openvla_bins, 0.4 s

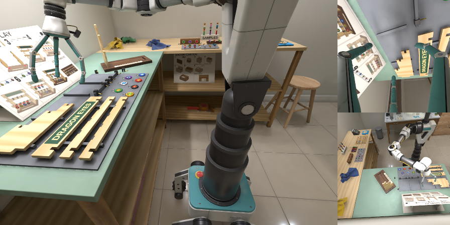R -413 -129 586, -16 94 31, 61 34 -72, 143, tips 0 -77 200, 68 39 200, -67 39 200. Base. Camera 1143, -5 -82 -58

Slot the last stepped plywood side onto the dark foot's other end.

117 175 74 160 203 139 209 128 128 128 128 128 128 128 128 128 128 128 128
